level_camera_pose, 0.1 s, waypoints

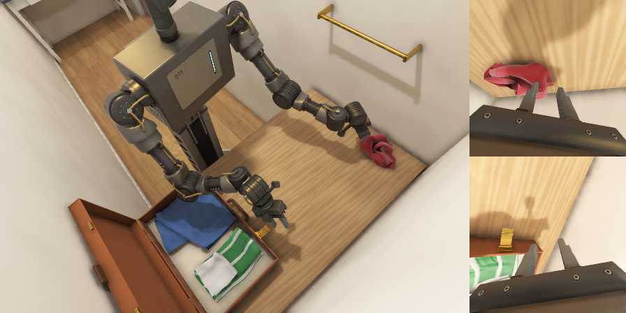R 35 967 238, 38 85 -37, 86 -47 -18, 41. L 460 1071 675, 42 91 8, -19 0 98, 36. Base. Camera 1927, -12 87 48, 99 14 0
R509742309538585463586453482041 L615768419542591508481500598036 B500500500

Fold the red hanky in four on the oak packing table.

R509742309538585463586453480041 L615772417542591507483500599041
